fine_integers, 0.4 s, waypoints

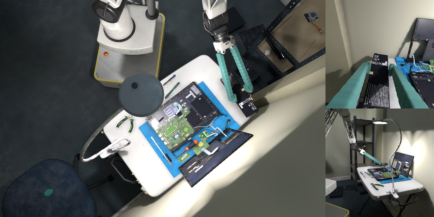R 448 751 55, 65 52 -56, 62 -78 0, 75. Camera 760 383 1074, -17 -3 -98, -12 99 -1
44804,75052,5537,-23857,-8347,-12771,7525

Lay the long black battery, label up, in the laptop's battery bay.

48523,69858,8891,-26593,-3140,-14327,6781
